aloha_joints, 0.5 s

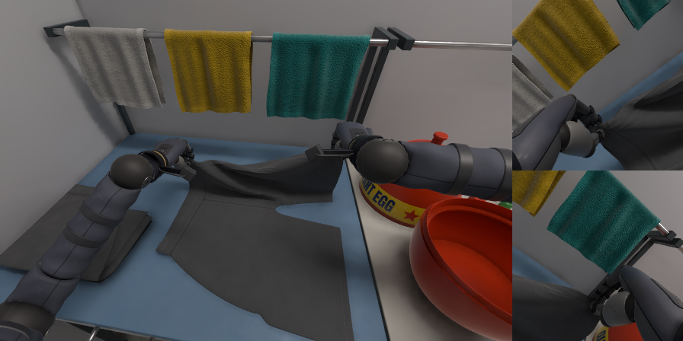R joints 99 54 -102 124 -155 75 -89, 591 -206 980, 48 -5 -88, 87 -10 48, 0, tips 15 44 123, 19 59 126, 4 58 126, -12 51 122, -28 52 109. L joints 32 34 -25 113 20 -65 29, 628 201 907, 45 -6 -89, -88 13 -45, 0, tips 16 -46 121, 22 -60 126, 3 -57 125, -12 -52 122, -28 -54 109. Torso joints 608. Base. Head 0 42. Camera 134 0 1326, 74 0 -67, 0 -100 0
[0.560, 0.594, -0.440, 1.966, 0.345, -1.138, 0.502, 0.00, 0.016, -0.046, 0.121, 0.022, -0.060, 0.126, 0.003, -0.057, 0.125, -0.012, -0.052, 0.122, -0.028, -0.054, 0.109, 1.731, 0.943, -1.779, 2.165, -2.699, 1.301, -1.560, 0.00, 0.015, 0.044, 0.123, 0.019, 0.059, 0.126, 0.004, 0.058, 0.126, -0.012, 0.051, 0.122, -0.028, 0.052, 0.109, 0.608, 0.000, 0.000, 0.000, 0.000, 0.734]

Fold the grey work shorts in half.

[0.453, 0.645, -0.392, 2.110, 0.313, -1.136, 0.548, 0.00, 0.020, -0.069, 0.108, 0.020, -0.038, 0.117, 0.004, -0.048, 0.121, -0.012, -0.052, 0.122, -0.027, -0.054, 0.109, 1.755, 0.965, -1.752, 2.379, -2.689, 1.508, -1.496, 0.00, 0.019, 0.072, 0.108, 0.020, 0.037, 0.117, 0.004, 0.047, 0.121, -0.012, 0.051, 0.121, -0.028, 0.052, 0.109, 0.608, 0.000, 0.000, 0.000, -0.001, 0.734]
